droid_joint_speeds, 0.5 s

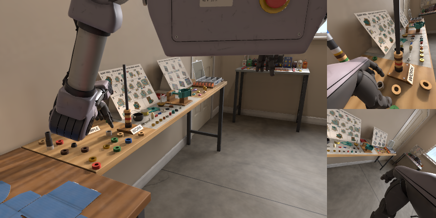R joints -39 132 134 18 -36 119, 464 -290 305, 0 0 -100, 100 0 0, 96, tips 15 -12 123, 26 105 124, 5 106 125, -16 106 122, -40 102 103. L joints 3 23 95 29 -58 27, 521 370 74, 8 -36 -93, -95 -31 4, 35, tips 15 -12 125, 24 -81 126, 5 -43 74, -11 -40 65, -27 -37 59. Torso joints 518. Base. Camera -470 116 445, 95 1 -30, 0 -100 -2

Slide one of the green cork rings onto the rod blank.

[0.00, 0.00, 0.00, 0.00, 0.00, 0.00, 0.00, 0.000, 0.000, 0.000, 0.000, 0.000, 0.000, 0.000, 0.000, 0.000, 0.000, 0.000, 0.000, 0.000, 0.000, 0.000, -0.30, -0.05, 0.20, -0.16, 0.12, 0.15, 0.62, 0.000, 0.000, 0.000, 0.000, 0.000, 0.000, 0.000, 0.000, 0.000, 0.000, 0.000, 0.000, 0.000, 0.000, 0.000, 0.000, 0.000, 0.000, 0.000]
